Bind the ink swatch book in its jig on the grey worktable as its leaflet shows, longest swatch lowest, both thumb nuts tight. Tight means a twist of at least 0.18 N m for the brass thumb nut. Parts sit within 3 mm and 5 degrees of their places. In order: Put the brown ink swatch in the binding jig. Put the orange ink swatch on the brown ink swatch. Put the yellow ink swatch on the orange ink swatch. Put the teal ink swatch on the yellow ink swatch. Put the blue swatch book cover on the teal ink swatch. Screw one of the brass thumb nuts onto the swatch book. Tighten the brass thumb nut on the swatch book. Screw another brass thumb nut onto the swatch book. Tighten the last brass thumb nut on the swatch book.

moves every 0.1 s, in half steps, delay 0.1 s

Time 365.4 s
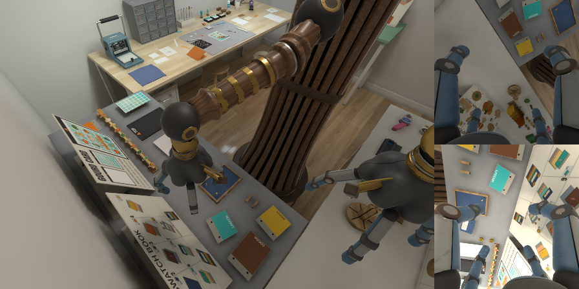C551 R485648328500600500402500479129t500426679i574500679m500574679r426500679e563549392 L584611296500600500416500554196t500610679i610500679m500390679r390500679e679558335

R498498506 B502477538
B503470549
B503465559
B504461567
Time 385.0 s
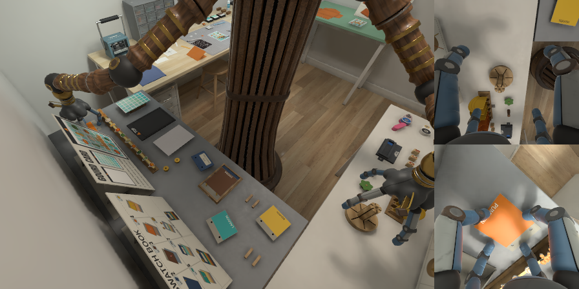C551 R331710444500600499579500561100t500440679i557500678m499560679r445500678e424604416 L639661321500600500400500498196t500610679i610500679m500390679r390500679e697608406

R503442503
R508432506
R526444512502498499500
R549464523502494499500
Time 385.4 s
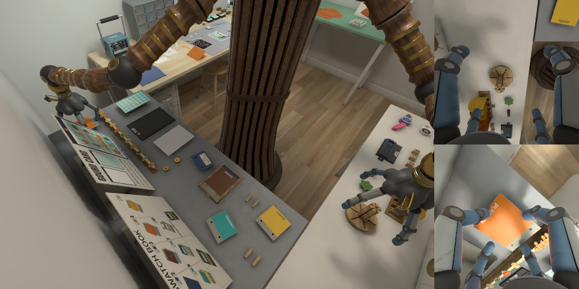C551 R332699444500600499579501561100t500439679i557500678m499559679r445500678e426602410 L639661321500600500400500498196t500610679i610500679m500390679r390500679e697608406

R574484533500490500500e543518461
R591494540499488498500e554524461
R600498543501486497500e562532465
R605500539501484497500
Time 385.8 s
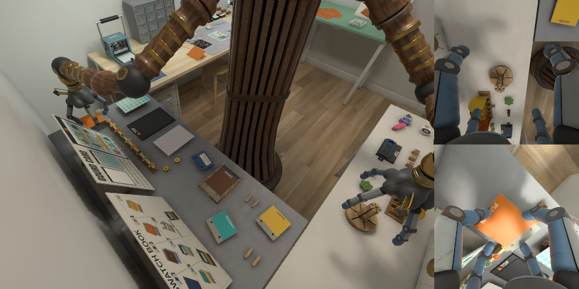C551 R346694450499600499575501567100t500439679i557500678m499559679r445500678e436605401 L639661321500600500400500498196t500610679i610500679m500390679r390500679e697608406

R608500527501478497500
R610500518501472497500
R610502503501466497500
R609502489499462498500
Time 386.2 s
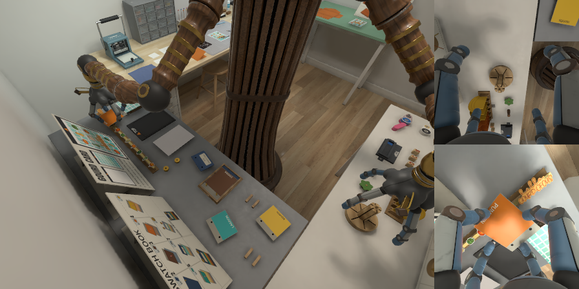C551 R370694456499600500562501578100t500439679i557500678m499559679r445500678e453614394 L639661321500600500400500498196t500610679i610500679m500390679r390500679e697608406

R608500474499456496500e604532475
R604500463501450496500e608522474
R598502452501448497500e601498462
R594502447499446496500e602490464
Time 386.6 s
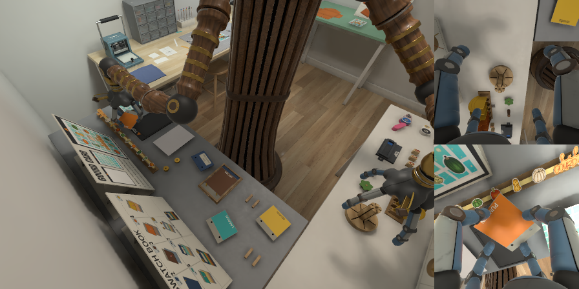C551 R396694448499600500528500596100t500439679i557500678m499559679r445500678e483621386 L639661321500600500400500498196t500610679i610500679m500390679r390500679e697608406

R592502443501446496500e610500480
R589502445501448497500
R589502445499448496500
R589502445499446496500
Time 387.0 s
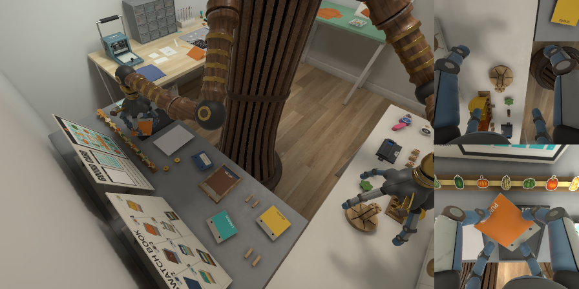C551 R413695437499600501492499600100t500439679i557500678m499559679r445500678e502622383 L639661321500600500400500498196t500610679i610500679m500390679r390500679e697608406

R589502445501446497500
R590502442501446497500
R592504442499446496500
R592502442499444496500
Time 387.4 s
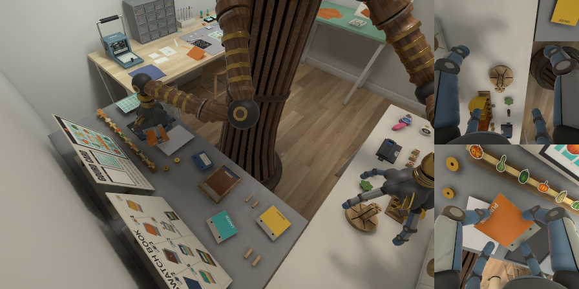C551 R435695422499600501448499585100t500439679i557500678m499559679r445500678e536620387 L639661321500600500400500498196t500610679i610500679m500390679r390500679e697608406

R592502442499444498500
R591502440499446498500
R590502442499446498500e601480555
R590502442501446497500e594482562
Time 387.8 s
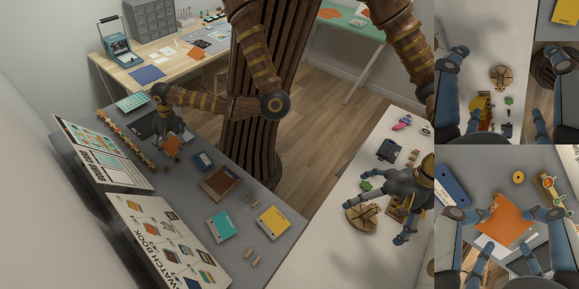C551 R453695410499600500420499560100t500439679i557500678m499559679r445500678e556616394 L639661321500600500400500498196t500610679i610500679m500390679r390500679e697608406

R590502442501446497500e586480563
R588502443499446498500e576482564
R588502443499446498500e567482567
R588502443499446498500e559486568
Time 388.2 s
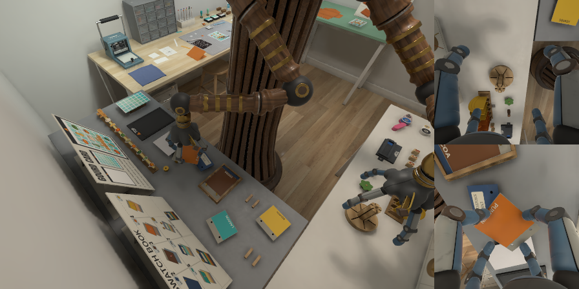C551 R474696397499600500402499522100t500439679i557500678m499559679r445500678e576612408 L639661321500600500400500498196t500610679i610500679m500390679r390500679e697608406

R590500442499446498500
R590500442499446498500
R589502440499446498500e528506571
R587504441499446498500e516518573
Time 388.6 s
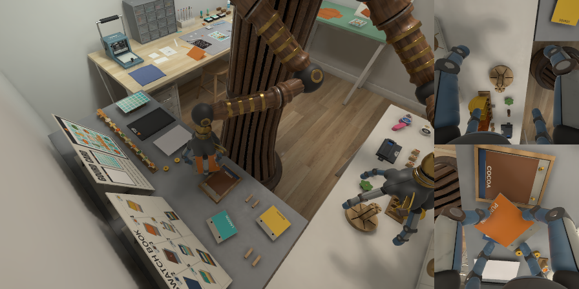C551 R494696384500600500402500480100t500439679i557500678m499559679r445500678e588609424 L639661321500600500400500498196t500610679i610500679m500390679r390500679e697608406

R583508447499448498500e508516559
R576516451499454498500
R554524466497468499500
R529526481497482497500
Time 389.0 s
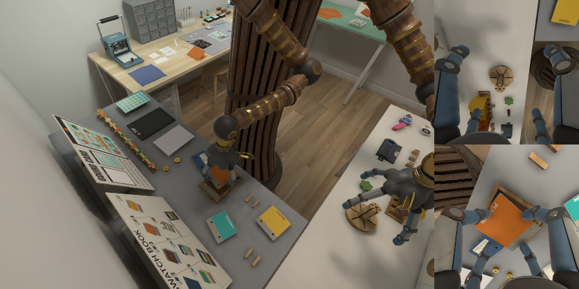C551 R513698371499600501418500443100t500439679i557500678m499559679r445500678e591613437 L639661321500600500400500498196t500610679i610500679m500390679r390500679e697608406

R510518492499492496500
R500506500499498498500
hold
hold
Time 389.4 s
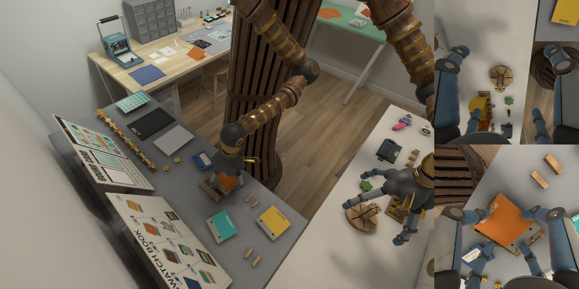C551 R517702368500600500423501436100t500439679i557500678m499559679r445500678e590614439 L639661321500600500400500498196t500610679i610500679m500390679r390500679e697608406

R499500503
hold
R496500501
R494502502
hold
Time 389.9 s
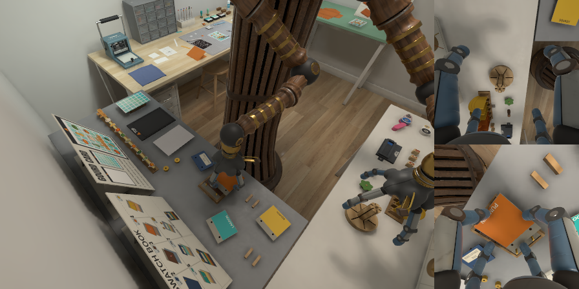C551 R517702368501600500423500436100t500439679i557500678m499559679r445500678e590614439 L639661321500600500400500498196t500610679i610500679m500390679r390500679e697608406

hold
hold
R489498500
R477498495500498500500
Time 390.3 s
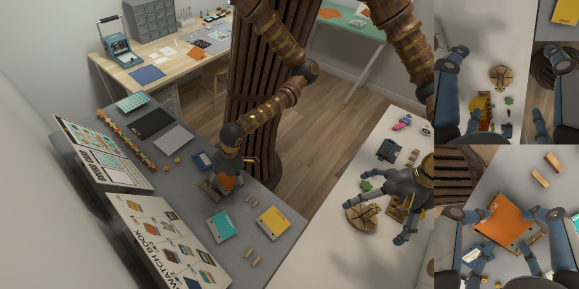C551 R516702368501600500423501436100t500439679i557500678m499559679r445500678e590614439 L639661321500600500400500498196t500610679i610500679m500390679r390500679e697608406

R466500493
R461500491500496500500
R465500491
R475500494
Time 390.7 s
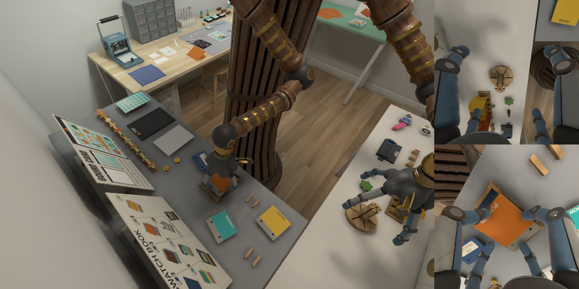C551 R509702366500600500424500435100t500439679i557500678m499559679r445500678e586617435 L639661321500600500400500498196t500610679i610500679m500390679r390500679e697608406

R487500498498500501500
R496502501
R499506503
R499508503
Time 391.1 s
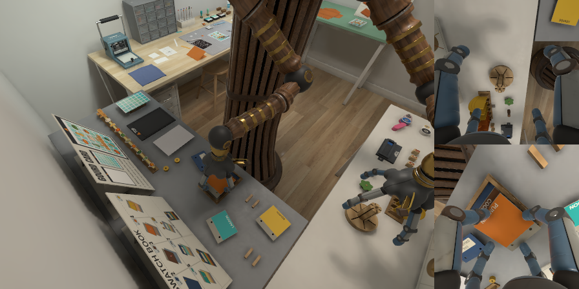C551 R507703365500600500425500434100t500439679i557500678m499559679r445500678e584619434 L639661321500600500400500498196t500610679i610500679m500390679r390500679e697608406

R496510501
R496510501
R499510503
R499508503
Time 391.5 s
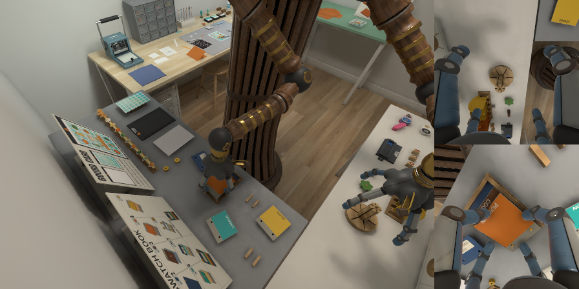C551 R507706365500600500424500434100t500439679i557500678m499559679r445500678e583619434 L639661321500600500400500498196t500610679i610500679m500390679r390500679e697608406

R499504503
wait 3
Rt500503499i499500500m501496499r499500500
Rt500500499i503500501m501500500r495500501
Rt500497500i507500501m501504500r491500501
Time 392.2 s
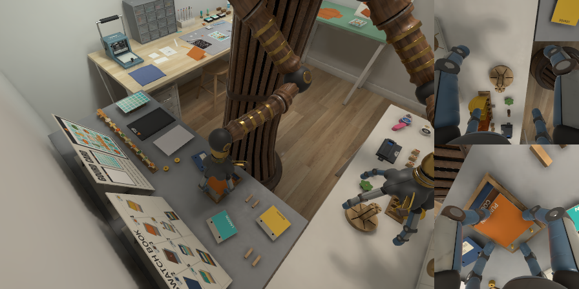C551 R507706365500600500424500434100t500439679i557500678m499559679r445500678e583620434 L639661321500600500400500498196t500610679i610500679m500390679r390500679e697608406

Rt500495500i508500501m500506500r490500501
Rm500506500
Rm500503500
hold
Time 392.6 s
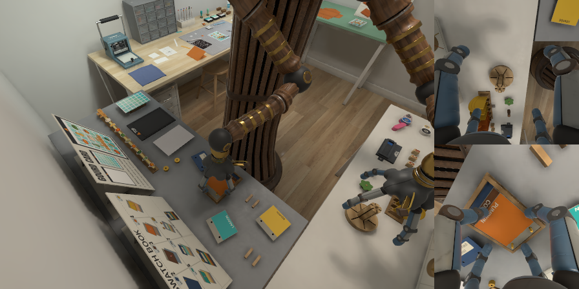C551 R507706365500600500424500434110t500435678i565500679m500565679r435500679e583620434 L639661321500600500400500498196t500610679i610500679m500390679r390500679e697608406

hold
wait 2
R500492500
R503478497
R521466486t500505500i495500500m500495500r505500500
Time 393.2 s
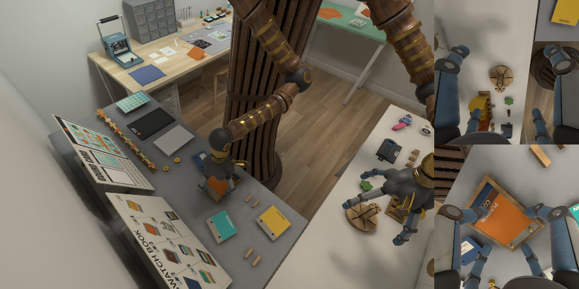C551 R507704365500600500425500434111t500435678i565500679m500565679r435500679e584619434 L639661321500600500400500498196t500610679i610500679m500390679r390500679e697608406

R544462469
R565470451500502500500i495500500r505500500
R577484443t500501500m500499500r502500500
R582494439500504500500t500504500i493500499m500494499r506500499
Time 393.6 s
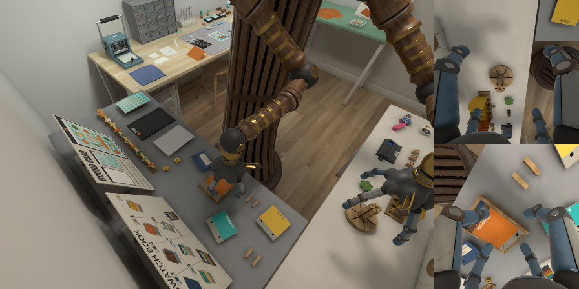C551 R518698356500600500424500435102t500439679i560500679m500561679r439500679e588614433 L639661321500600500400500498196t500610679i610500679m500390679r390500679e697608406

R582498439t500502500i498500500m500498500r502500500
R583500441500502500500i496500499m500497500r503500499
R583500441499502498500i502500500m500501500r499500500
R584498438497502499500
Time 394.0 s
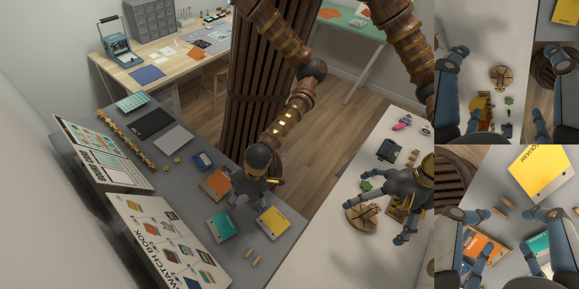C551 R537698342499600501422500437097t500441679i556500679m500558678r443500678e591608429 L639661321500600500400500498196t500610679i610500679m500390679r390500679e697608406

R584498438497502499500m500501500
R581500441497504499500e502474465
R576504445
R561510457
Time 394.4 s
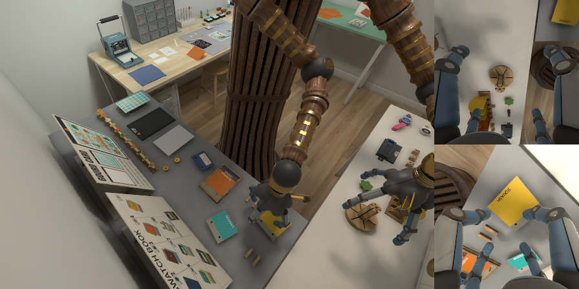C551 R556699328500600501421500439098t500441679i558500679m500558678r442500678e592603423 L639661321500600500400500498196t500610679i610500679m500390679r390500679e697608406

R537514474499502498500
R517512488
R506506498
R499500503
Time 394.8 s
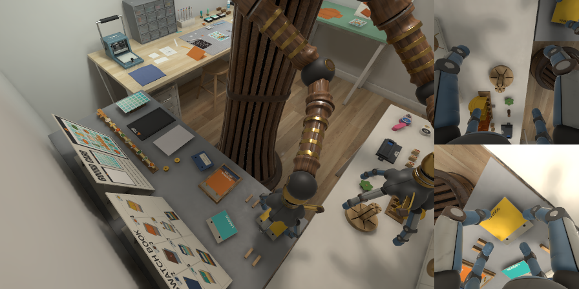C551 R564702322500600501420500440098t500441679i558500679m500558678r442500678e591601418 L639661321500600500400500498196t500610679i610500679m500390679r390500679e697608406

hold
hold
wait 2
R496498501
hold
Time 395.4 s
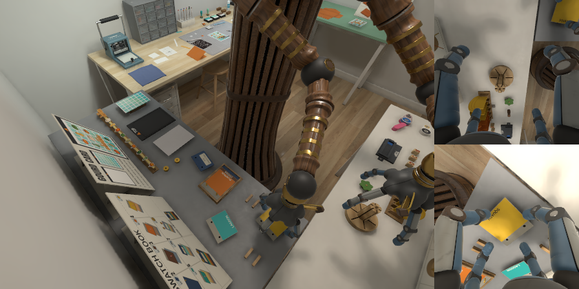C551 R564702322500600500420500440098t500441679i558500679m500558678r442500678e591601419 L639661321500600500400500498196t500610679i610500679m500390679r390500679e697608406

hold
hold
R499508503
R499520504
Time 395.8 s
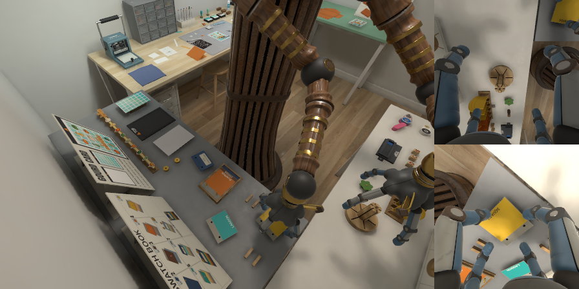C551 R563702322500600500420500440098t500441679i558500679m500558678r442500678e591601418 L639661321500600500400500498196t500610679i610500679m500390679r390500679e697608406

R498524505
R499522503498498501500
R499512503
hold
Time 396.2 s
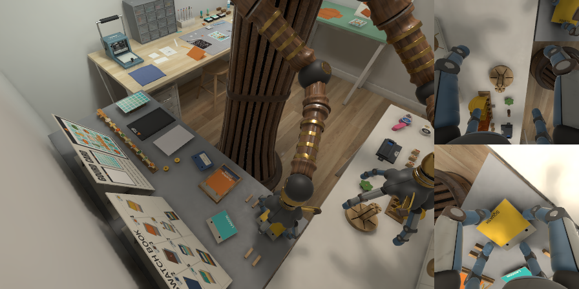C551 R563707322500600500421500439098t500441679i558500679m500558678r442500678e589604419 L639661321500600500400500498196t500610679i610500679m500390679r390500679e697608406

R499498503
Rt500502500i498500500m500498500r502500500
Rt500508500i492500500m500492500r508500500
Rt500504500i497500500m500497500r503500500
Rt500503499i494500499m500495499r505500499
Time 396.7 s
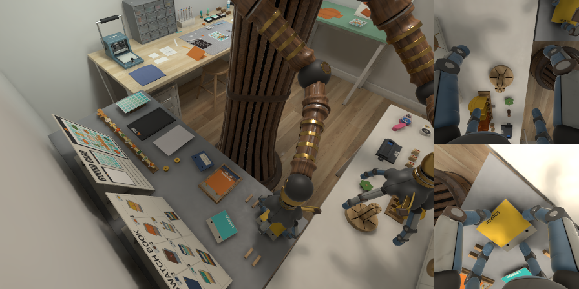C551 R564707322500600500421500439093t500444679i556500679m500557678r444500678e589604419 L639661321500600500400500498196t500610679i610500679m500390679r390500679e697608406

Rt500501500i499500500m500499500r501500500
Rt500504500i496500500m500496500r504500500
Rt500503501i496500501m500497501r503500501
Rt500504501m500496501r504500501
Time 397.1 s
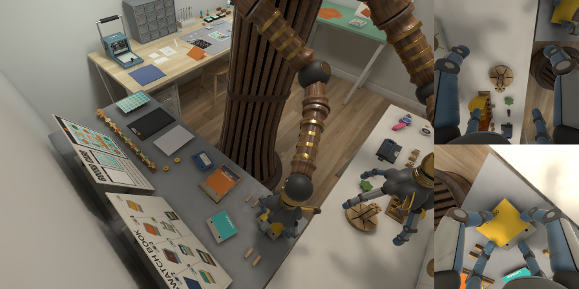C551 R564707322500600500421500439085t500448679i551500679m500552679r449500679e589604419 L639661321500600500400500498196t500610679i610500679m500390679r390500679e697608406

Rt500501500i499500500m500499500r501500500
Rt500504498i494500498m500494498r506500498
hold
hold
Rt500504499
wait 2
R495486504
R491470510e510486499
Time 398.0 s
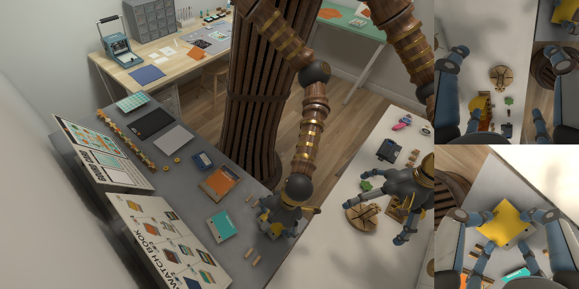C551 R564707322500600500421500439084t500448679i551500679m500552679r449500679e589604419 L639661321500600500400500498196t500610679i610500679m500390679r390500679e697608406

R473460525500498500500
R452458543500496500500
R434472560502494499500
R424488568502494499500
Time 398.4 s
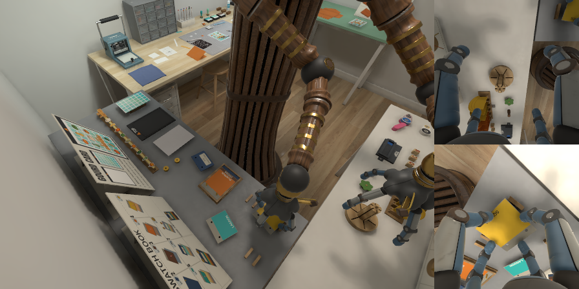C551 R556698329500600499422500437084t500448679i551500679m500552679r449500679e593603425 L639661321500600500400500498196t500610679i610500679m500390679r390500679e697608406

R421496569501494502500e497520529
R421500569503494501500
R421500571503494501500
R419500571503494501500
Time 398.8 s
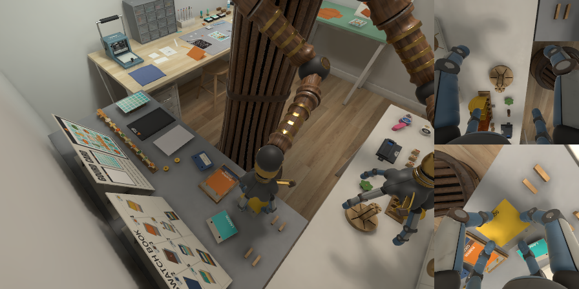C551 R541698343500600499425500434084t500448679i551500679m500552679r449500679e593607431 L639661321500600500400500498196t500610679i610500679m500390679r390500679e697608406

R422500568500494500500
R422502568500494500500
R426508565503494501500
R434514558503496501500
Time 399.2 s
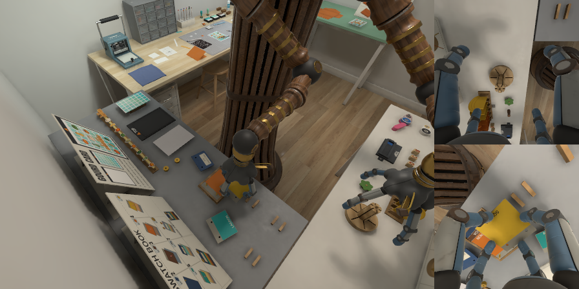C551 R525698358500600499428499430084t500448679i551500679m500552679r449500679e590613438 L639661321500600500400500498196t500610679i610500679m500390679r390500679e697608406

R455518540502496499500
R474520522
R489512510
hold
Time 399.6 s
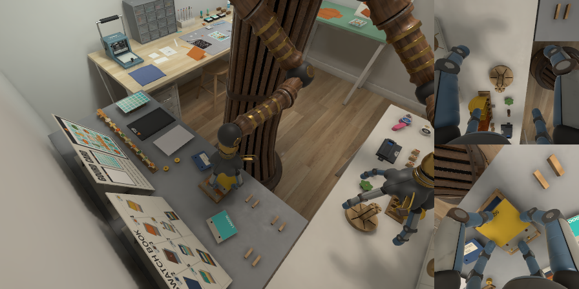C551 R514702367500600500430500428084t500448679i551500679m500552679r449500679e587618440 L639661321500600500400500498196t500610679i610500679m500390679r390500679e697608406

hold
hold
R483500493
R469500486
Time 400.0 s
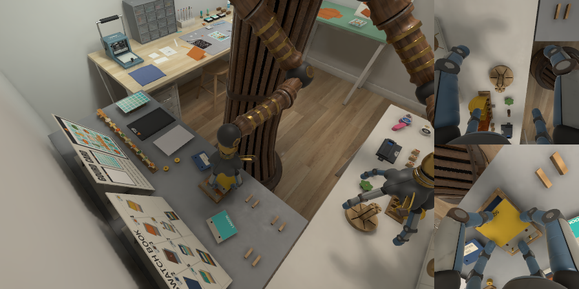C551 R514702367500600500430500428084t500448679i551500679m500552679r449500679e586619439 L639661321500600500400500498196t500610679i610500679m500390679r390500679e697608406

R464500481
R466500482
R478500491
R491502499
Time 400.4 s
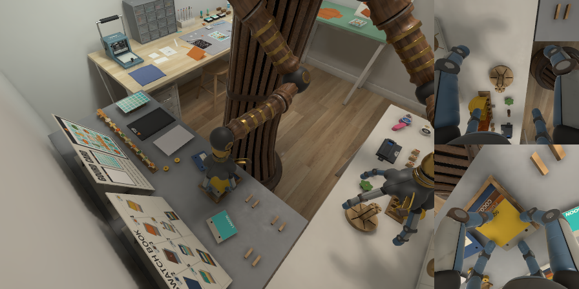C551 R507702363500600501430501428084t500448679i551500679m500552679r449500679e581621434 L639661320500600500400500498196t500610679i610500679m500390679r390500679e697608406

R499506503498500501500
R499508503
R499510503
R498510501
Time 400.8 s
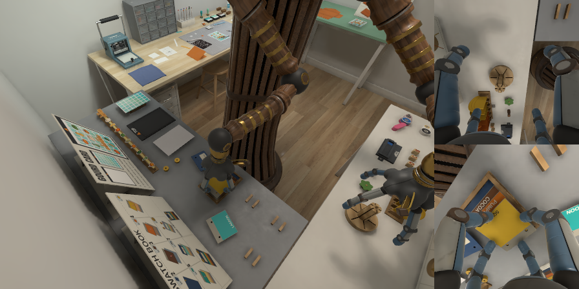C551 R506704363500600500430500428084t500448679i551500679m500552679r449500679e581622435 L640661321500600500400500498196t500610679i610500679m500390679r390500679e697608406

R498510501
R499508503
R499504503
hold
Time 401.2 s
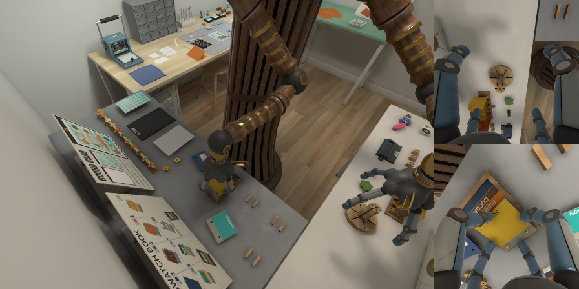C551 R506706363500600500430500428084t500448679i551500679m500552679r449500679e581622435 L639661321500600500400500498196t500610679i610500679m500390679r390500679e697608406

hold
Rt500503500i495500499m500495499r504500499
Rt500500499i500500499m500499499r500500499
Rt500496500i505500500m500503500r496500500
Rt500495500i506500500m500505500r494500500
Rt500495500i506500500
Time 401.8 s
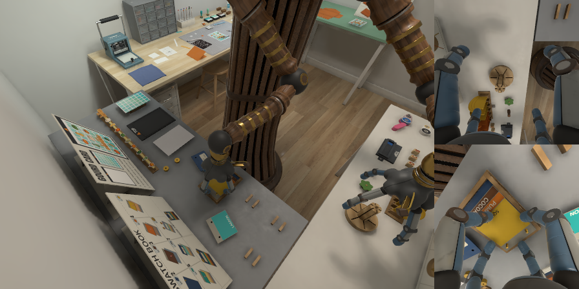C551 R506706363500600500430500428087t500446678i553500679m500553679r447500678e581622435 L639661321500600500400500498196t500610679i610500679m500390679r390500679e697608406

Rt500497500
hold
hold
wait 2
R498492501500498500500
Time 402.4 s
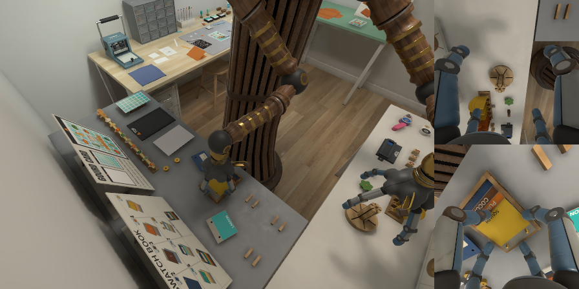C551 R506706363500600500430500428095t500443679i557500679m500557679r443500679e581622435 L639661321500600500400500498196t500610679i610500679m500390679r390500679e697608406

R499478496500496500500
R503468478500480500500t500501500i499500500m500498500r501500500
R505464449500458500500t500504500i494500499m500494499r506500499
R507472425500438500500t500501500i499500500m500499500r501500500e458526466
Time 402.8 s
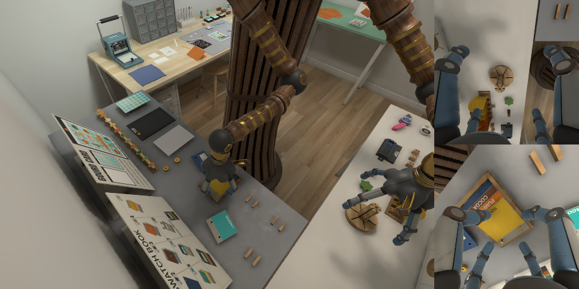C551 R507700357499600500443500417092t500444678i556500678m500555679r444500678e578624433 L639661321500600500400500498196t500610679i610500679m500390679r390500679e697608406

R507484408500424500500t500504499i494500499m500494499r506500499
R509494401499418498500t500500501i501500501m500502501r499500501
R511498400499416498500
R510502403497418499500t500499501r497500501e443510442
